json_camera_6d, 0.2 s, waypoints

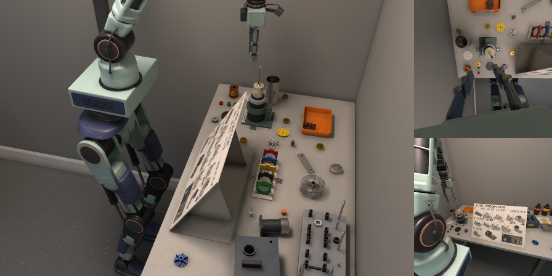R 168 -316 1590, 1 74 67, 1 67 -74, 54. Base. Camera 1109, 0 -75 -66
{"arm": {"position": [0.168, -0.316, 1.590], "rotation": [1.000, -0.019, 0.001, 0.014, 0.673, -0.739], "gripper": 0.054}, "base": [0.000, 0.000, 0.000]}

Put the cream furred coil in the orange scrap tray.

{"arm": {"position": [0.191, -0.287, 1.580], "rotation": [0.997, -0.060, 0.047, 0.075, 0.665, -0.743], "gripper": 0.054}, "base": [0.000, 0.000, 0.000]}
